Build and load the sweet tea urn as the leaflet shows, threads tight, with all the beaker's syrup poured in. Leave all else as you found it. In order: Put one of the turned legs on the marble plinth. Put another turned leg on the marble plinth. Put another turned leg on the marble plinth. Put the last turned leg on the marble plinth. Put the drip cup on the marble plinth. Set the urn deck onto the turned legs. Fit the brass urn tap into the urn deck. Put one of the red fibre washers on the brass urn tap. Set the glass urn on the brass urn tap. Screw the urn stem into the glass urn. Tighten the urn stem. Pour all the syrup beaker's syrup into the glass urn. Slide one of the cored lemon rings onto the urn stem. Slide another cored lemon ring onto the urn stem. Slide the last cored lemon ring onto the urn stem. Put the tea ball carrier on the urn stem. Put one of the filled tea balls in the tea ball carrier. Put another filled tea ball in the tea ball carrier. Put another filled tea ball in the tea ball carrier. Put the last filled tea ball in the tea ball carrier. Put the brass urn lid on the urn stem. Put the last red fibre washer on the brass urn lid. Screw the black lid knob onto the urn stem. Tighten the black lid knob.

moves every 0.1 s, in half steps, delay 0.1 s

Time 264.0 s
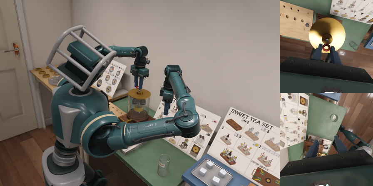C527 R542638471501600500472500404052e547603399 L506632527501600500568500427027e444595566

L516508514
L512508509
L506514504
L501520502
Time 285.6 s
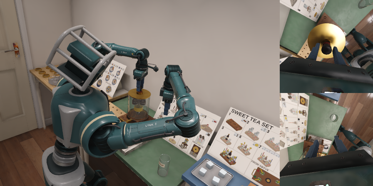C527 R542638471501600500472500404052e547602399 L508636529501600501481501402043e440586563

L500500500499392498500
L500500500500394500500e492472484
L500500500498394501500
L502500499499392498500
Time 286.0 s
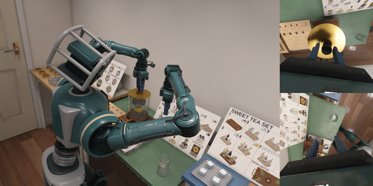C527 R542637471501600500472500404052e547602399 L508636529501600501548500412043e439583561

L500500500499392498500e490472478
L498500501500392500500
L500498500500392500500
L500498500499416498500
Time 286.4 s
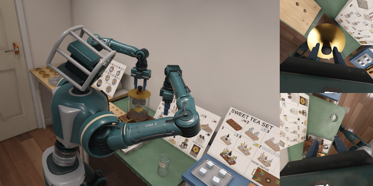C527 R542638471501600500472500404052e547602399 L508636529501600501597499474043e438577556

L500500500499460498500
L500500500500490500500
hold
hold
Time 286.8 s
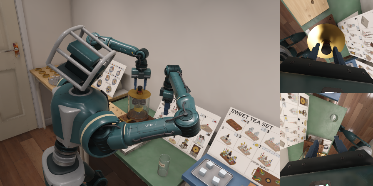C527 R542638471501600500472500404052e547602399 L508636529501600501600499502043e437574554

L500500500500502500460
L500500500500500500460
L500500500500500500460
L500500500500500500467
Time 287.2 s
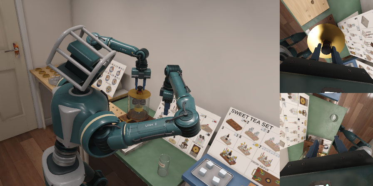C527 R542638471501600500472500404052e547602399 L508636529501600501600499502031e437574554

hold
hold
L500500500500524500500
L500500500500566500500
